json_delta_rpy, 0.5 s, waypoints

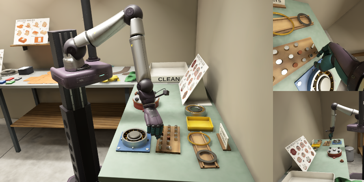R 513 147 911, -12 1 -99, 94 -31 -12, 9, tips 15 29 123, 16 63 124, 6 44 74, -10 40 66, -21 39 59. Base. Camera 1113 -409 1461, -74 56 -37, 62 78 -6

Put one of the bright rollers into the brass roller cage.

{"arm": {"position": {"x": 11.4, "y": 16.6, "z": -10.5}, "rotation": {"roll": -0.6, "pitch": -6.8, "yaw": -6.8}, "grip": 0.14, "thumb": {"thumb_x": -0.2, "thumb_y": -3.0, "thumb_z": 0.4}, "index": {"index_x": -1.3, "index_y": 3.4, "index_z": 0.6}, "middle": {"middle_x": 0.0, "middle_y": -0.4, "middle_z": 0.2}, "ring": {"ring_x": 0.5, "ring_y": 0.1, "ring_z": 0.2}, "little": {"little_x": 0.0, "little_y": 0.1, "little_z": 0.8}}, "base": {"forward": 0.1, "left": 0.0, "turn_left": 0.0}}
